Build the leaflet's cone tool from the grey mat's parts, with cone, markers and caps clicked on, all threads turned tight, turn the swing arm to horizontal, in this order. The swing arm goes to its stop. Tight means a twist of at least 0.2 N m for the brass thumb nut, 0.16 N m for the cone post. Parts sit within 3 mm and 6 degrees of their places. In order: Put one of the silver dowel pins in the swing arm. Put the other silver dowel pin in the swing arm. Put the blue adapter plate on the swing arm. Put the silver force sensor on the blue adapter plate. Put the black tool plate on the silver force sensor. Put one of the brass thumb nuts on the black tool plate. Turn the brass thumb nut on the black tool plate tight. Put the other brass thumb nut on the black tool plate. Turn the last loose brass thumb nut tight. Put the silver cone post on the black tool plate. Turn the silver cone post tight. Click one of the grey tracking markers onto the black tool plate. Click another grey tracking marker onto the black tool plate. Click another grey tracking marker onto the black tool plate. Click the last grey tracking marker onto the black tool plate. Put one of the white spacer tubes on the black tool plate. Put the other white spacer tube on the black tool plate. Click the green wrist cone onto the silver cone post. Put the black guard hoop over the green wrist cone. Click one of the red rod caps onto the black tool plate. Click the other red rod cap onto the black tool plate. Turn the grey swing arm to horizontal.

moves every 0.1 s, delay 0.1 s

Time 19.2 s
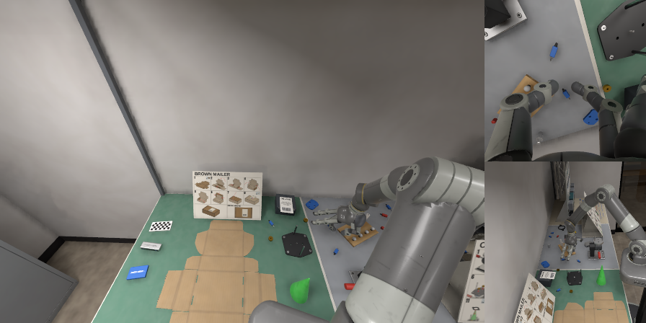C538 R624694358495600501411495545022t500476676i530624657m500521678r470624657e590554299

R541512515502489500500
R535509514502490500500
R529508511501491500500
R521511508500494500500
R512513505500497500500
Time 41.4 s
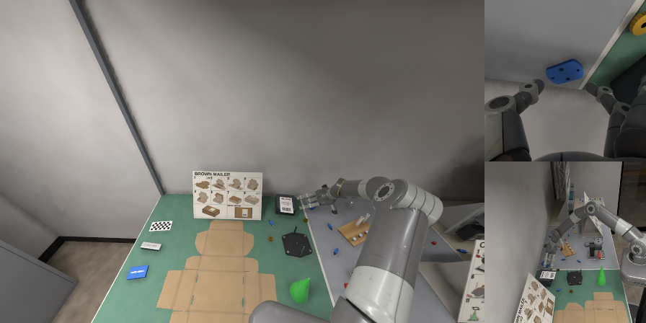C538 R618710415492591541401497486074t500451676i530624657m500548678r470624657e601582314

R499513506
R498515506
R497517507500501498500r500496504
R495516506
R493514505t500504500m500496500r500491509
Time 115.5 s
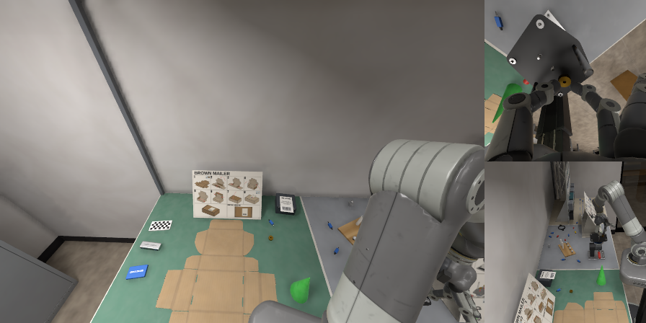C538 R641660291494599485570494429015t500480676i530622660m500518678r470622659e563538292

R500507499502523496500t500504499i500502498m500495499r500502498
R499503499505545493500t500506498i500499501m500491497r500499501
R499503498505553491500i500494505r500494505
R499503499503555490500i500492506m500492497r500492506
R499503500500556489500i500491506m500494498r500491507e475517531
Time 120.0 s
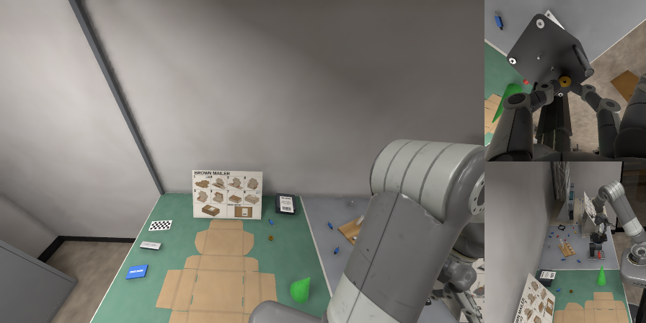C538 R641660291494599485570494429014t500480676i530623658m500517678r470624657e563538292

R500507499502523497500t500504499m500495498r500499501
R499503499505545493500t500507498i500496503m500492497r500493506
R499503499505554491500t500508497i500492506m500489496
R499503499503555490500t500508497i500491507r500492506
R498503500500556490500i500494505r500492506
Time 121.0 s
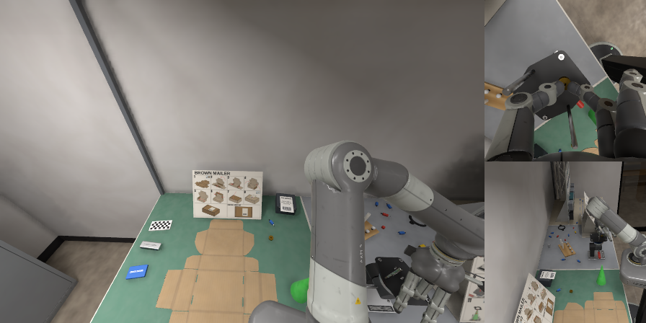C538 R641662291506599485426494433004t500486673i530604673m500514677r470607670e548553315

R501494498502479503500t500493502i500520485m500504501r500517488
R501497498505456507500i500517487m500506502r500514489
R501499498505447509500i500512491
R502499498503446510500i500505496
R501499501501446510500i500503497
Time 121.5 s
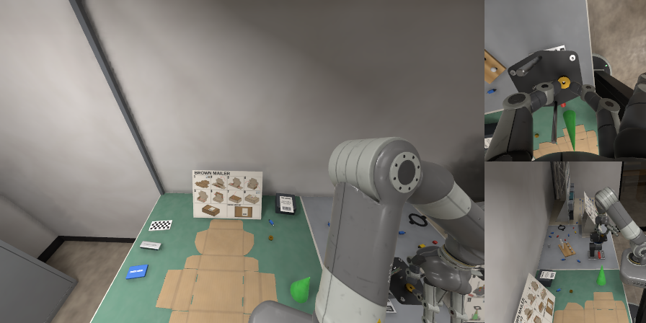C538 R641660291502600493479494402014t500480675i530622659m500517678r470624658e553543303

R501499502499446510500m500501500
R501500501496446509500
R501501501495451508500m500499500
R500505502497470505500t500503499i500499501m500494498r500499502
R500509500499494501500t500502500i500500501m500498500r500500501
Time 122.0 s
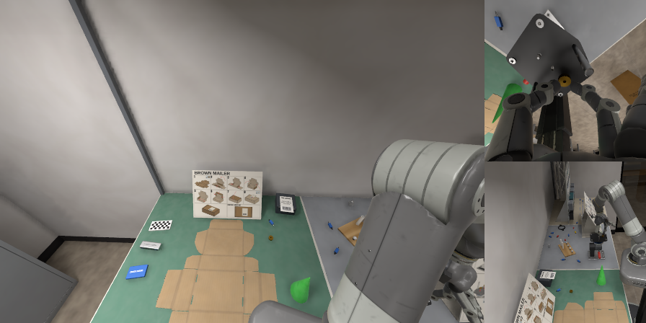C538 R641660291494599485570494429015t500480676i530625657m500518678r470625657e563537291

R500507498502522497500t500504499i500498502m500495498r500498502
R499503499505544493500t500505498i500494505m500494498r500494505
R498503499505554491500i500492507m500493498r500492507e485504513
R498503499503556490500t500506498i500492506m500492497r500493505
R498503500500556490500t500506498i500495504m500491497r500495503
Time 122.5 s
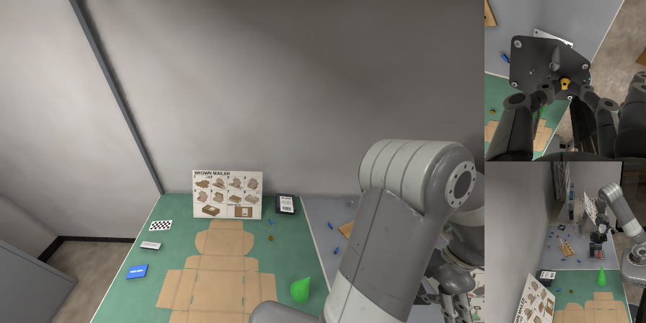C538 R641662291498600493515494401009t500482675i530616664m500514677r470616665e561539295

R498503501498556490500t500506498i500495503m500490496r500496503
R499503502496555490500t500507498i500494504m500489496r500492505
R499503502494551492500t500506498m500490496r500492505
R500498501496532495500t500503500i500502499m500493498r500498501
R500494500499508499500t500498501i500510492m500499500r500512492
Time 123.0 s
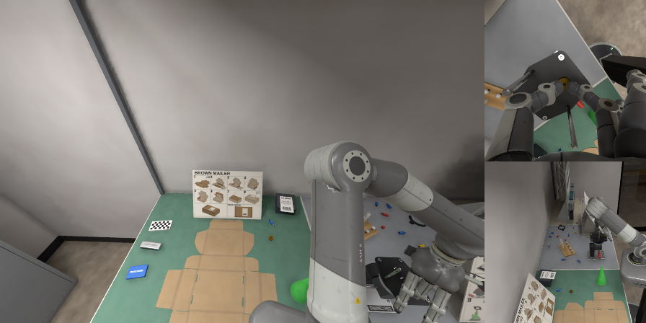C538 R641662291505599485426494433005t500485673i530609669m500513677r470606671e548553315

R501494499503479503500t500493502i500511491m500505501r500515489
R501497498505457507500i500507494m500507502r500512491
R501499498504448509500
R502499499503446509500t500498501i500506495r500505496
R502499501501446510500r500505495
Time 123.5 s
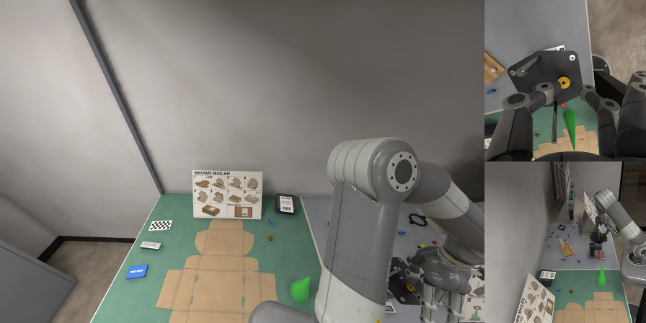C538 R641660291502600493479493402015t500480675i530616665m500518678r470620661e553543304

R501499501499446510500
R501500501497446510500i500505496r500503497
R500501502495450508500i500508493m500499500
R500505501496470505500t500503499i500506495m500495498r500504497
R500509500499494501500t500502500i500505496m500498500r500504496
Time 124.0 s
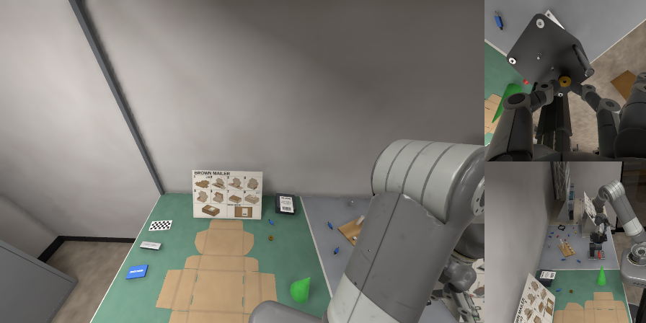C538 R641661291494599485570494429015t500479676i530621660m500518678r470621661e563538292

R500507499503522496500t500504499i500502498m500494498r500503498
R499503499505545493500t500504499i500498502m500495499r500498502
R498503499504554491500i500496503r500493506
R498503499503556490500i500496503r500494505
R498503500501556490500i500497502r500496503e476515529
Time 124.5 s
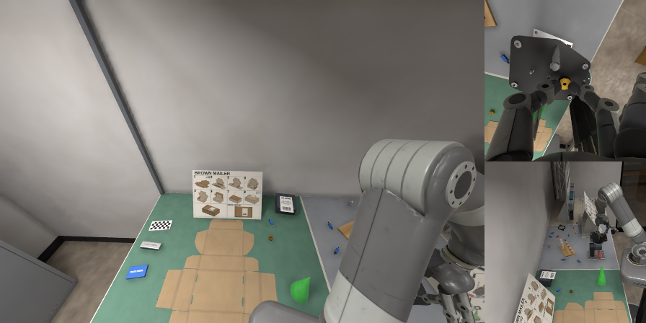C538 R641662291498600493515493401011t500481675i530619662m500515677r470620662e561539295

R498503500498555490500i500494504m500494498r500497502
R499503502495555490500t500505498i500492506m500493498r500494504
R500503502495552492500t500506498i500492505m500492497r500492506
R500503501497532495500i500492505m500493498r500492505
R501503500499511498500i500492505r500492505
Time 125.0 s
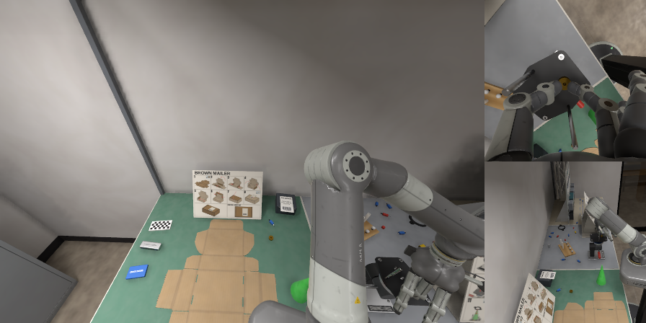C538 R641662291505599485425494434008t500482675i530610668m500514677r470612667e548553315

Rt500504499i500492505m500494498r500492505
Ri500492505r500492505
R500502499t500503499i500493503r500493504
R500498499t500501499i500502498m500497499r500502499
R500494499500497501500t500499501i500516490m500501501r500514491
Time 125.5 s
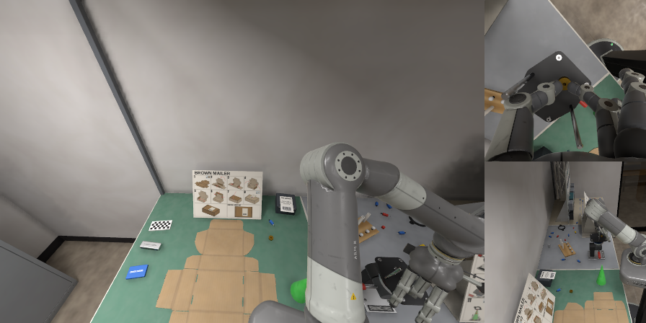C538 R641662291506599485423494436008t500483675i530598675m500514677r470600674e547556318

R501494499502477503500t500496501i500521487m500505501r500520486
R501497498505457506500i500519487m500506502
R501499497505448509500i500512490r500513490
R502499499503446510500i500507494
R502499502501446510500
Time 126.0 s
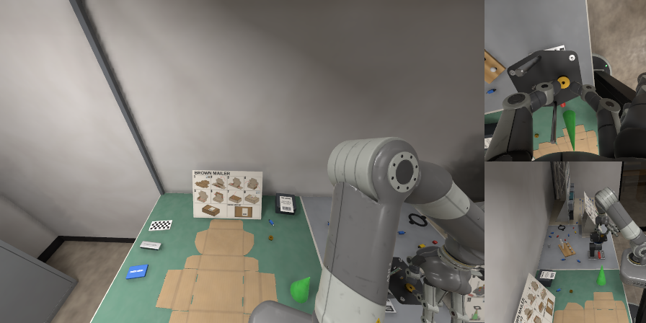C538 R641660291502600493479494402015t500480675i530622659m500518678r470623659e553543304

R501499502499446510500
R501500501496446509500
R501501501495451508500m500499500
R500505501497470505500t500503499i500498502m500494498r500499501
R500509500499494501500t500502500i500500501m500498500r500500499
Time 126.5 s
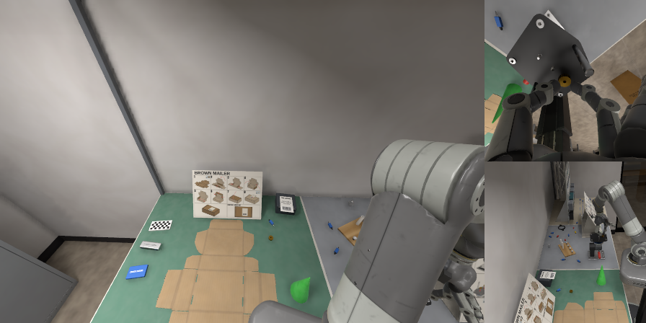C538 R641660291494599485570494429015t500479676i530625657m500518678r470625657e563538292

R499507499502522497500t500504499i500498502m500494498r500499501
R499503499505545493500t500504499i500495504m500495498r500496503
R498503499505554491500i500494505r500496503
R498503499503555490500i500495504m500494498r500495504
R498503500500556490500t500504498i500498502m500493498r500492506
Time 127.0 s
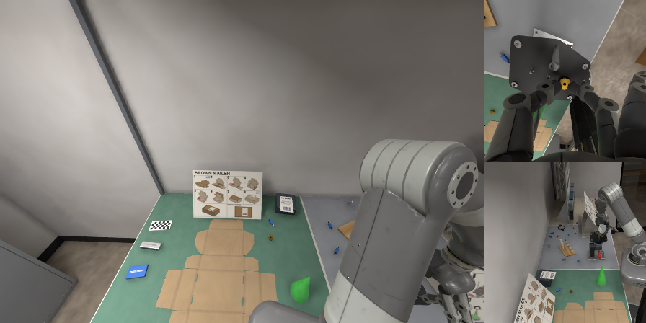C538 R641662291498600493515494401010t500481675i530616664m500514676r470619662e561539295

R498503501498556490500t500505498i500498501m500492498r500492506
R499503501496555490500t500506498i500498501m500491497r500492506
R500502502495551492500r500494504
R500498502496532495500t500503499i500502498m500495498r500500499
R500494500498508499500t500499501i500508494m500501500r500509493
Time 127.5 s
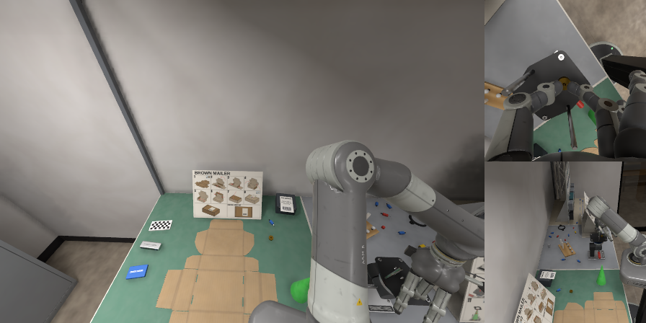C538 R641662291505599485426494433007t500483674i530612667m500513677r470609669e549552314

R501494498502479503500t500495502i500512491m500504501r500514489
R501497498505457507500i500510492m500506502r500513490
R501499498505448509500r500508493
R502499499503446509500
R502499501501446510500i500502498
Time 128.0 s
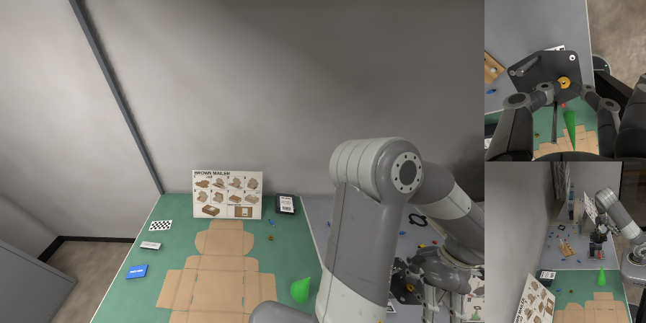C538 R641660291502600493479493403014t500480676i530623659m500517678r470623658e553543303

R501499502499446510500m500501500
R501500501497446510500
R501501501495450508500t500501500i500502498m500499500
R500505502497470505500t500504499i500501499m500494498r500499501
R499509501499494501500t500502500i500502498m500498500r500500501
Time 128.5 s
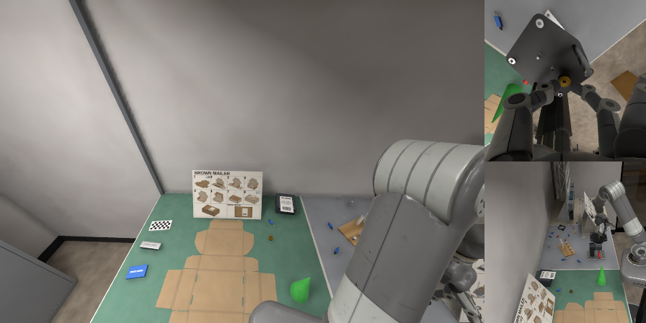C538 R641661291494599485570494429015t500480676i530622659m500518678r470624656e564537291

R500507498502522497500t500504499i500502498m500495499r500499501
R499503498505545493500t500500501i500504496m500502501r500501500
R498503498504554491500t500501499i500503497m500499500r500499501e485504513
R498503499503555490500t500504499i500500499m500496499r500495504
R498504500500556489500i500496503r500493506
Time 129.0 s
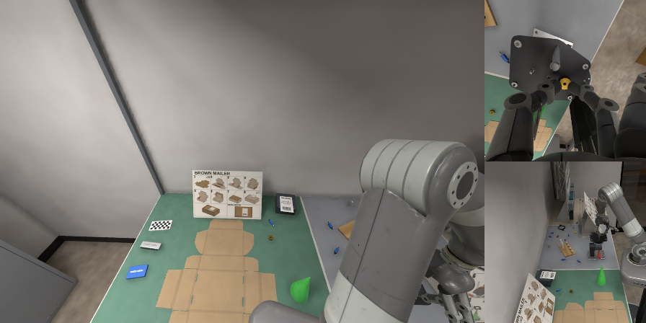C538 R641662291498600493515493401010t500481676i530621660m500515677r470624657e561539295

R498504500498556490500t500504499i500495504m500495499r500493506
R499503501496555491500t500505498i500496503m500494498r500492506
R500502501495551492500r500493505
R500498501496532495500t500503499i500504497m500497499r500498501
R500494500499508499500t500499500i500510492m500501500r500507495
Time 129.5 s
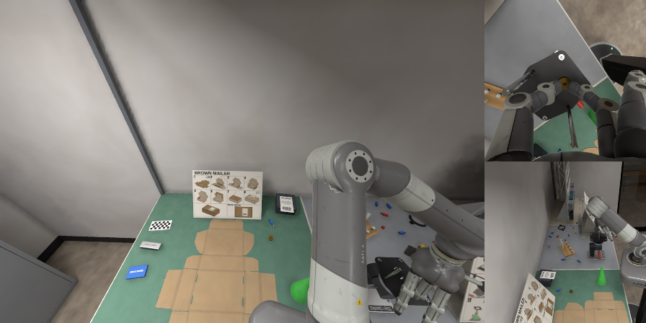C538 R641662291505599485426494433008t500483675i530611669m500514677r470613666e549552314

R501494498502479503500t500496501i500509493m500504501r500511491
R501497497504456506500r500509492
R501499498505447509500i500505496r500504496
R501499499503446510500i500505496m500502501r500505496
R502499501501446510500i500505496
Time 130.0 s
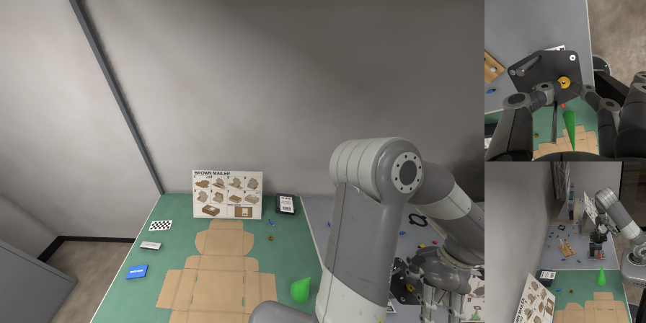C538 R641660291502600493479493402014t500480675i530619662m500518678r470620661e553543303

R502500502499447510500i500505495
R501500501496447510500
R500501501495450508500m500499500
R500505501497470505500t500502499i500501500m500494498r500498501
R500509500500494501500t500501501i500501499m500498500r500499500
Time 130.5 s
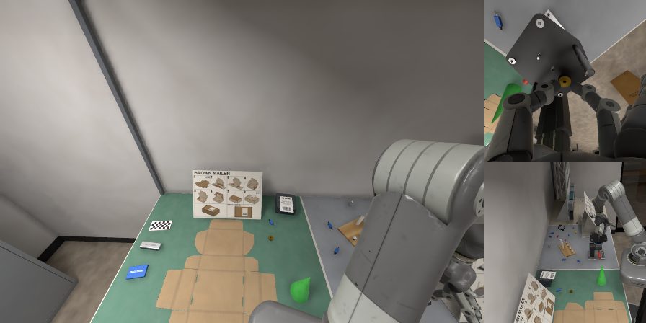C538 R641661291494599485570494429015t500480675i530624657m500518678r470625657e563537291

R500507499503522497500t500504499i500499502m500494498r500498501
R499503499505545493500t500504499i500494505m500495498r500496504
R498503499504554491500i500493506r500496504
R498503500502555490500t500504499i500492506m500494499r500494505e480508520
R498503500500556490500t500505498i500492506m500493498r500492506
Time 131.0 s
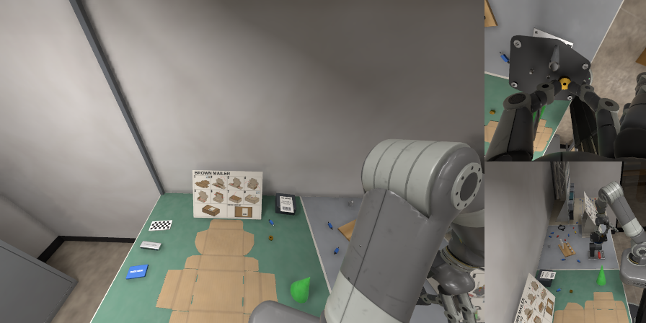C538 R641662291498600493515494401010t500481675i530619662m500514676r470620661e562539294

R498503501498556490500i500492506m500492498r500492506
R499503501496555490500t500506498i500492505m500491497r500492505
R500503502495551491500t500507498i500492505m500490497r500492505
R501503501496532495500t500506498i500492505r500492505
Rt500504499i500492505m500492497r500492505
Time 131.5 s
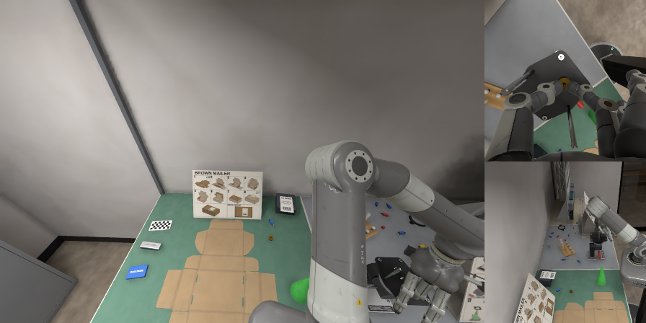C538 R641662291506599485426494433007t500484674i530607670m500514677r470608669e549552314

R501503499500502500500t500502499i500492505m500493497r500492505
Rt500501500i500493503m500495498r500491504
Rt500500501i500496502m500496498r500494503
R500498500t500499501i500505497m500498499r500504498
R500494499500497500500t500496502i500518489m500502501r500516491
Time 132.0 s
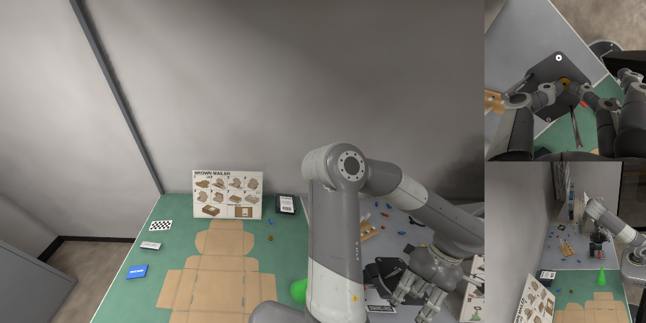C538 R641662291506599484423494436006t500485674i530597675m500514677r470597675e548555317

R501494499502478503500t500495501i500524484m500505501r500521487
R501497498505457507500t500495501r500518487
R502499497505447509500t500497501i500511491m500504501r500514489
R502499499503446510500i500506495
R501499502501446510500
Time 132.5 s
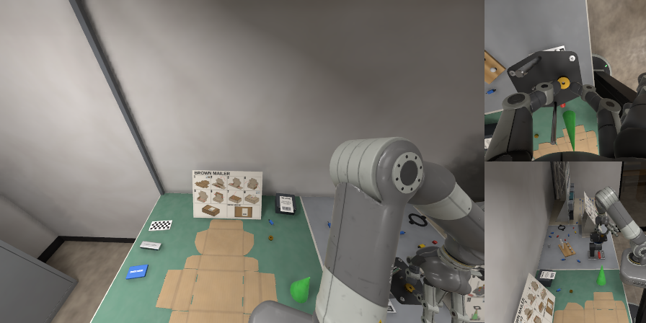C538 R641661291502600493479493402015t500480676i530622659m500518678r470622659e553543303

R501500502499446510500
R501500501496447510500
R501501501495451508500
R500505502497470505500t500504499i500498502m500495498r500499501
R499509500500494501500t500502500i500500501m500498500r500501500
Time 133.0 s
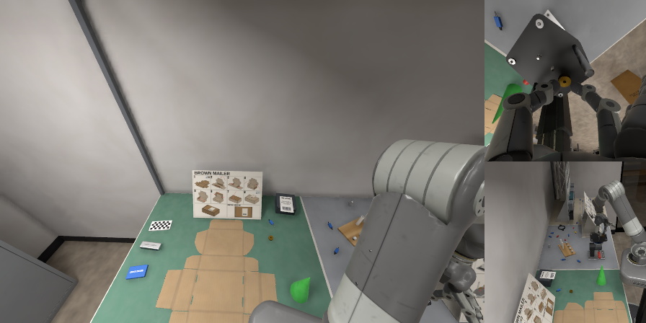C538 R641661291494599485570494429016t500479676i530625656m500518678r470625657e564538291

R500507499503522496500t500504498i500498502m500494498r500498502
R499503498505544493500t500504498i500495505m500494498r500494505
R498503498504554491500m500495499
R498503499502556490500t500504499i500496503r500496503e480509520
R498503500500555490500i500497502m500495499
